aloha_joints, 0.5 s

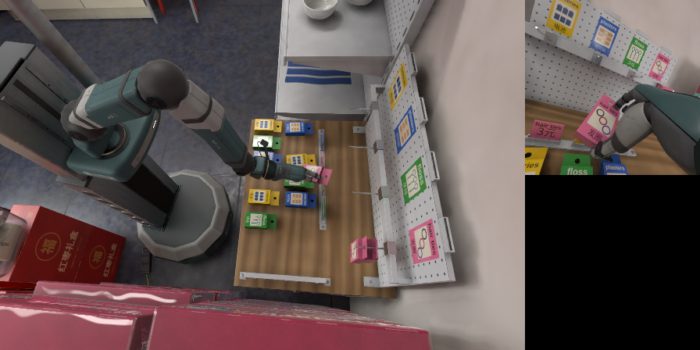R joints -4 55 111 -56 23, 689 71 120, 55 27 -79, 83 -25 49, 52, tips 15 -1 125, 15 90 125, 6 44 65. Torso joints 650. Base. Camera 679 -317 981, -16 38 -91, 97 22 -7
[-0.070, 0.956, 1.940, -0.984, 0.400, 0.55, 0.015, -0.001, 0.125, 0.015, 0.090, 0.125, 0.006, 0.044, 0.065, 0.650, 0.000, 0.000, 0.000]

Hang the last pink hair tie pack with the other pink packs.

[0.148, 1.178, 1.694, -1.430, 0.511, 0.39, 0.015, 0.005, 0.125, 0.015, 0.084, 0.126, 0.006, 0.045, 0.064, 0.650, 0.000, 0.000, 0.000]
